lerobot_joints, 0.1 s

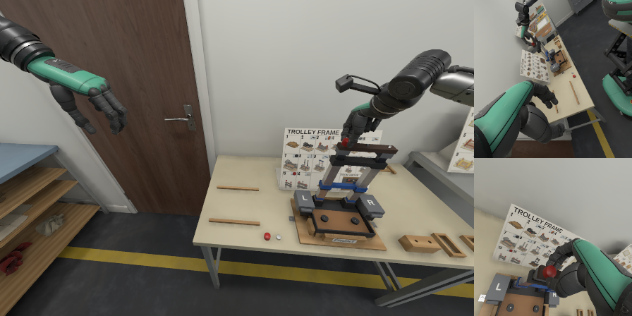R joints 106 63 -90 105 67 -79 60, 548 -287 1121, 0 2 -100, 96 -29 0, 15, tips 11 32 123, 24 62 125, 7 62 125, -10 43 56, -22 42 51. L joints 71 69 -31 93 117 -106 -47, 409 334 1211, 0 0 -100, -17 99 0, 38, tips 15 -20 125, 24 -73 125, 7 -74 126, -10 -40 66, -21 -39 60. Torso joints 307. Base. Head 5 35. Camera 117 7 1375, 78 7 -62, 9 -100 -1
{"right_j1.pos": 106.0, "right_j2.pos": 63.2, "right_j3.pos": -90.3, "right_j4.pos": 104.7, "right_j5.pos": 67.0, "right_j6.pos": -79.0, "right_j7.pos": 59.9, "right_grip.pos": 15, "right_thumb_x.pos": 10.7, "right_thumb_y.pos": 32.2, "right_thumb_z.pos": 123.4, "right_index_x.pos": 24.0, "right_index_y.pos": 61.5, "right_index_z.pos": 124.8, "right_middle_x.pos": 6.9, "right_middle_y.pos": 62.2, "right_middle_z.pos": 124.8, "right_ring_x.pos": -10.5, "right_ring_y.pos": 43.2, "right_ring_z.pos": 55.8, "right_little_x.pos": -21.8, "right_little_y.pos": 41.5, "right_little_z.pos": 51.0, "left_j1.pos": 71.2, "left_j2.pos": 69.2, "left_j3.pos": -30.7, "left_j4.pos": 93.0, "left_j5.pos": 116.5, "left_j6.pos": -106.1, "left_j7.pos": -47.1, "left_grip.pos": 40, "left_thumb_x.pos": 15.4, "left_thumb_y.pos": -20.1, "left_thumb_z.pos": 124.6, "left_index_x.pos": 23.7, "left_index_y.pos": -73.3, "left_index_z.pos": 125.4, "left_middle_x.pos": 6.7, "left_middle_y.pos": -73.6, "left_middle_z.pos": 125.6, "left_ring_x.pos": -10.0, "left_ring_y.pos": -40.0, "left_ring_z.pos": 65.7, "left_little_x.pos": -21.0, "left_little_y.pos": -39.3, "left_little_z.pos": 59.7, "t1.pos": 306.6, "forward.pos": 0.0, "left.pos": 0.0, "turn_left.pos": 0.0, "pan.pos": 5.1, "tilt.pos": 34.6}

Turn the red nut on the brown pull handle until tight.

{"right_j1.pos": 106.1, "right_j2.pos": 63.1, "right_j3.pos": -90.2, "right_j4.pos": 104.8, "right_j5.pos": 66.9, "right_j6.pos": -79.5, "right_j7.pos": 60.4, "right_grip.pos": 0, "right_thumb_x.pos": 14.8, "right_thumb_y.pos": 37.7, "right_thumb_z.pos": 121.9, "right_index_x.pos": 23.5, "right_index_y.pos": 58.0, "right_index_z.pos": 123.8, "right_middle_x.pos": 6.4, "right_middle_y.pos": 58.7, "right_middle_z.pos": 123.3, "right_ring_x.pos": -10.2, "right_ring_y.pos": 42.7, "right_ring_z.pos": 55.8, "right_little_x.pos": -21.2, "right_little_y.pos": 41.0, "right_little_z.pos": 51.4, "left_j1.pos": 71.1, "left_j2.pos": 69.4, "left_j3.pos": -30.6, "left_j4.pos": 93.1, "left_j5.pos": 116.7, "left_j6.pos": -106.1, "left_j7.pos": -47.1, "left_grip.pos": 40, "left_thumb_x.pos": 15.5, "left_thumb_y.pos": -19.5, "left_thumb_z.pos": 124.6, "left_index_x.pos": 23.7, "left_index_y.pos": -73.4, "left_index_z.pos": 125.4, "left_middle_x.pos": 6.7, "left_middle_y.pos": -73.6, "left_middle_z.pos": 125.6, "left_ring_x.pos": -10.1, "left_ring_y.pos": -40.3, "left_ring_z.pos": 65.0, "left_little_x.pos": -20.8, "left_little_y.pos": -39.3, "left_little_z.pos": 59.8, "t1.pos": 306.7, "forward.pos": -0.1, "left.pos": -0.1, "turn_left.pos": 0.0, "pan.pos": 5.1, "tilt.pos": 34.6}
